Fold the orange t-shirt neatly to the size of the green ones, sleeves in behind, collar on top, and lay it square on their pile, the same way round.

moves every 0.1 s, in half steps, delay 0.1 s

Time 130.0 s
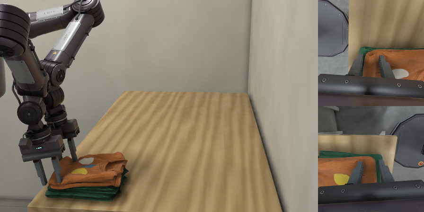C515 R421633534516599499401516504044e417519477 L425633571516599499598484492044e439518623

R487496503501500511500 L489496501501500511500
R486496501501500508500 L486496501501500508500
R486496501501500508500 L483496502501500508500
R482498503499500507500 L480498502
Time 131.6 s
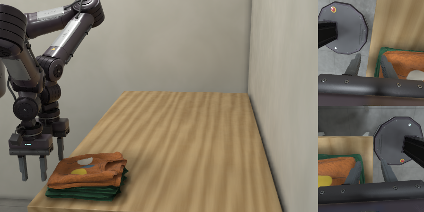C515 R408631534501600500400501504044e416518475 L413630572500600500600500492044e438518626

R500474497 L499474502
R500470497 L500470503
R498466496 L501466506e488470511
R501466496 L501466506e488472514
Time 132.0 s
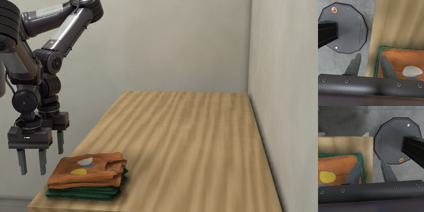C515 R409624534501600500400501504044e413514472 L413624572500600500600500492044e437513629

R501466498 L502466504
R507466498e485474493 L506466505
R514464496 L513464506
R519462495 L520462507
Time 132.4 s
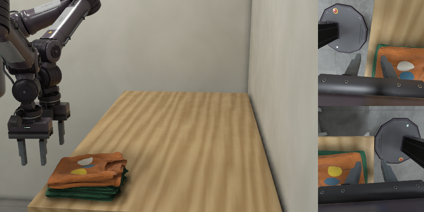C515 R411617533501600500400501504044e410509470 L415617573500600500600500493044e434508633

R525460492 L527460505
R532458490 L531458503
R532460490 L533460504
R530464492 L533464504
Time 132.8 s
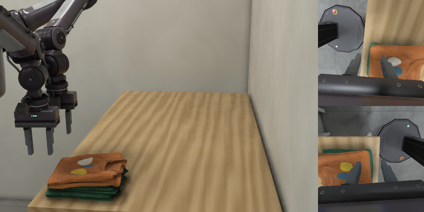C515 R417608531501600500400501504044e405504466 L422608574500600500600500492044e430504639

R528468492 L529470503
R518478494 L522476502
R511486496 L512484502
R504492498 L504492501
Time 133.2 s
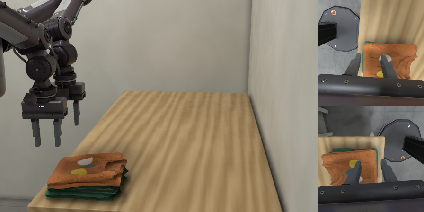C515 R422603529500600500400500504044e402502465 L427603575500600500600500492044e428502642

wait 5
R499500502
hold
hold
hold
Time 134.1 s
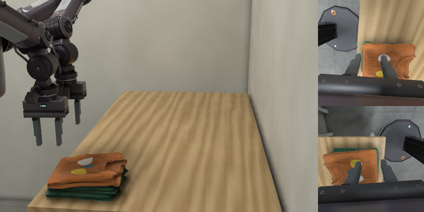C515 R423603529501600500400501504044e403502465 L427602575500600500600500492044e428502642

R503502503502500501500 L504502498e499496494
R509504505503500500500e503500505 L509504495497500500500
R516506508506500499500 L516506490494500501500
R525508513507500498500 L522510487494500501500
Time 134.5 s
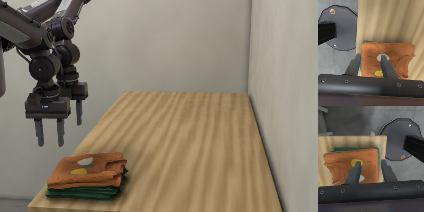C515 R425604530500600503400500504044e403502465 L430603573500600498600500492044e428502642

R534514515508502499500 L530514483492500501500
R540516518511502499500 L535516480489500501500
R543518520511502499500 L539518478489500501500
R545518522511502499500 L542518475487500500500
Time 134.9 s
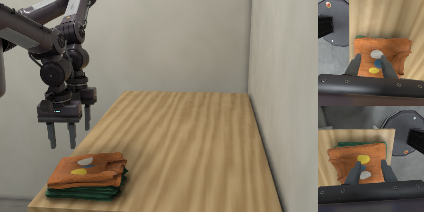C515 R434607534501599510400500505044e406507465 L438607569499600491600501492044e430506643

R546520520513502497500 L542520475487500500500
R546522520513502497500 L540522476487500503500
R544522519513502497500e515520510 L540522476487500503500e511520493
R543522517513502497500 L539522478489500501500
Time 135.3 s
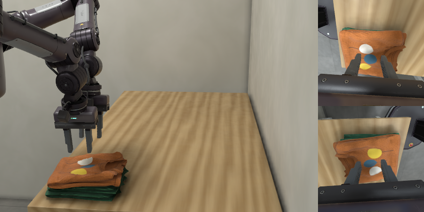C515 R444612538502598519400501507044e409512467 L447612564497598481600501492044e433511642

R536522517510500498500 L532522480490500499500
R531522513507500498500 L526522485493500499500
R522520508506502499500 L519520490494500501500
R513520506 L512518492
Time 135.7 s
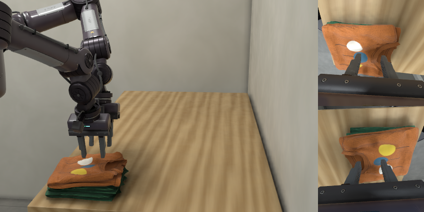C515 R452617541503597525400501508044e412516468 L454617560497597476600502492044e435515641

R507520504501500498500 L507520495498500499500
R502520501 L501520498498500499500
R500520500 L500520500
R500522500 L502522501
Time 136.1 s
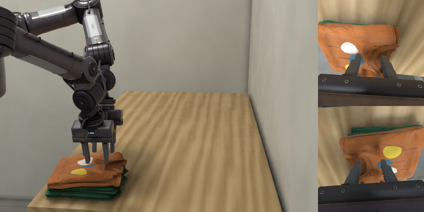C515 R453622542503597525400501508044e413519469 L455622559497597475600501492044e436519640

R500524500 L500524500
R500524500 L500524500
R500522500 L500522500
R500520500 L500520500
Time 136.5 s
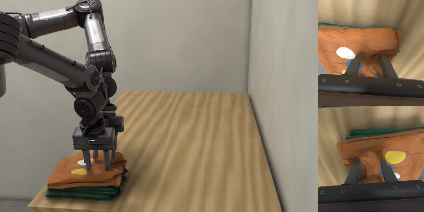C515 R454628542503597525400501508044e415523470 L456628559497597475600501492044e437522638

R500518500 L500518500e505510488
R497516500 L499514502e503506490
R498510499 L499510502e502506494
R500506500e505500507 L498508499e502506494
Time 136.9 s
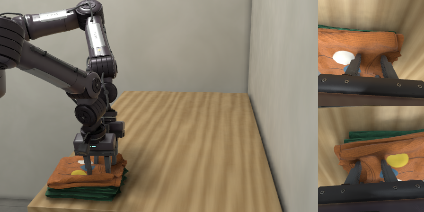C515 R454631542503597526400501508044e415525471 L456631560497597475600501492044e437523637

hold
R499500502
R497502500 L499500502
hold
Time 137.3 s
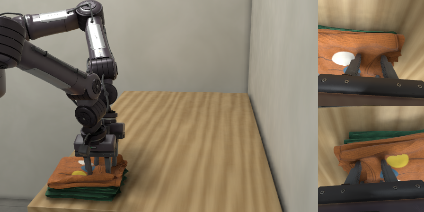C515 R454632542503597526400501508044e416525472 L456632559497597475600501492044e437524637

L497500500
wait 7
R498496499 L499496502
R498490499 L497490500
R497484500 L497484500
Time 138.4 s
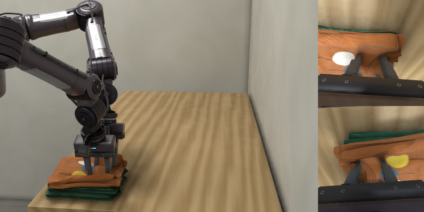C515 R454632542503597526400501508044e415524471 L456631559497597475600501492044e437523637

R496478502 L497480500
R496474502 L496474499
R494472501 L494470501
R494468501 L496468502
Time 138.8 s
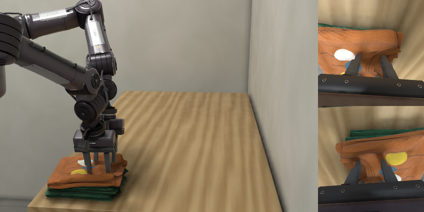C515 R454627542503597526400501508044e414522470 L456627559497597475600501492044e436521639

R494466501 L497468500
R494468501 L494468501
R496470499500500500505 L493470502500500500505
R491470498e493480499 L492470504
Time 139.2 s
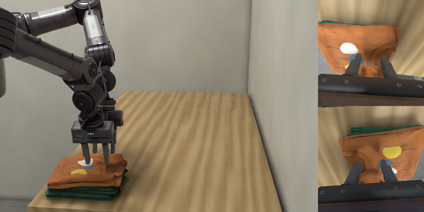C515 R453620542504597526400502508044e412518469 L455620560497597475600501492044e435517641

R487470494497500500510 L489470507503500500510e493478499
R483468489493500502500 L486468514508500499500
R477466484490500502505 L483464520510500498515
R475464479489500501500 L478464523511500499500
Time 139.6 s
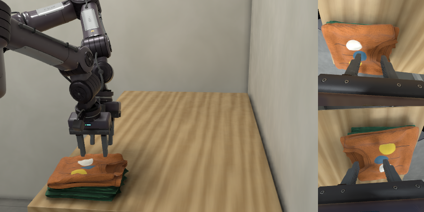C515 R450613540503597522400501508059e410513468 L453613562498598478600501492044e433512642

R471462478487500500505 L478464526513500500520
R471464476486500501500 L477464528514500499500
R469466474485500503506 L476464529514500499505
R471466476486500501500 L476466529514500499500
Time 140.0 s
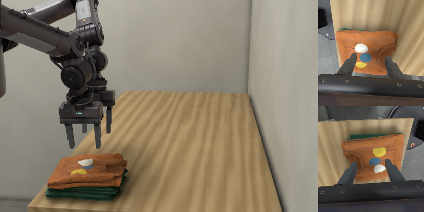C515 R444606535502599513400501508070e407506467 L448605568499599488600501492069e430506643

R472470477487500503505 L480470527513500497505
R474474478487500503500 L481474523513500497500
R479478482490500502505 L483478520511500499506
R485484487493500502500e494482508 L487484515508500499500e494482492
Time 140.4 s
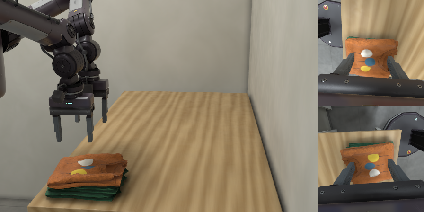C515 R439599530501600503400501508080e404502467 L444599573500600497600500492080e427501643

R491490492494500501500 L491490511
R494494498
hold
R497500500
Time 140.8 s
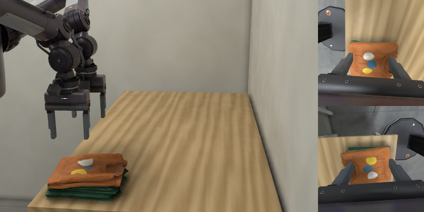C515 R437598528500600500400500508080e403500468 L443597575500600500600500492080e427499643

hold
R496498499500500500505 L497498500500500500505
R493494496 L493492505
R491486492500500500510 L489486509500500500510
